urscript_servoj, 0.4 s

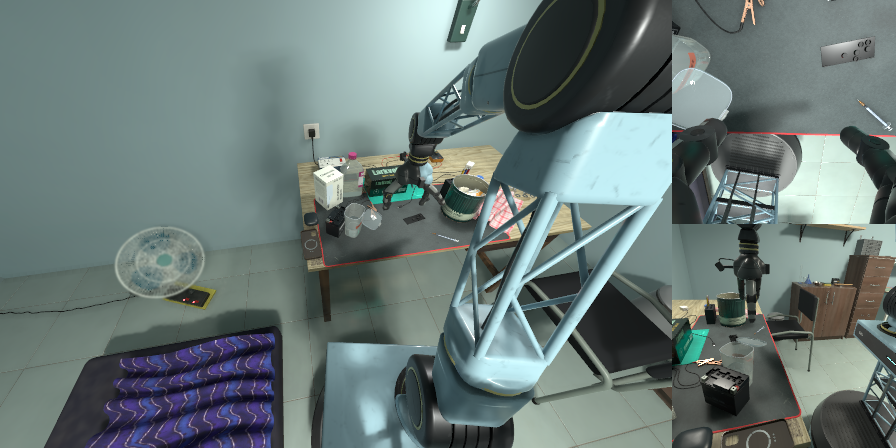R joints 2 16 0 111 -1 53 77, 633 -26 937, 1 -1 -100, 19 -98 1, 113, tips 0 -69 176, 30 123 158, 0 68 178, -30 124 157. Torso joints 346. Base. Head 2 48. Camera 19 206 1496, 67 2 -74, 3 -100 0
servoj([0.0325, 0.2753, -0.0085, 1.9381, -0.0120, 0.9224, 1.3492])
rq_move(65)
set_thumb([0.000, -0.069, 0.176])
set_index([0.030, 0.123, 0.158])
set_middle([0.000, 0.068, 0.178])
set_ring([-0.030, 0.124, 0.157])
set_torso([0.346])
set_base([0.000, 0.000, 0.0000])
set_head([0.0338, 0.8394])

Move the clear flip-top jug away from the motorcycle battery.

servoj([0.0013, 0.2679, 0.1387, 1.8851, -0.0537, 0.9850, 1.0589])
rq_move(63)
set_thumb([0.000, -0.070, 0.176])
set_index([0.030, 0.125, 0.157])
set_base([0.000, 0.000, 0.0002])
set_head([0.0353, 0.8392])
